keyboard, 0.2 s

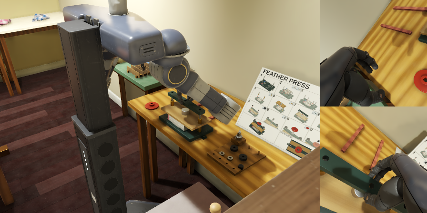R 102 665 1178, -1 100 0, 83 1 56, 28, tips 15 24 124, 24 67 126, 6 67 125, -10 43 56, -22 41 51. L -78 605 1456, 1 100 0, -99 0 -17, 44, tips 15 -17 124, 24 -76 125, 6 -77 125, -10 -41 66, -21 -39 59. Base. Camera 807, -2 51 86, 100 3 0

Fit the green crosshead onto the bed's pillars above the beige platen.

R> x15 L> x1
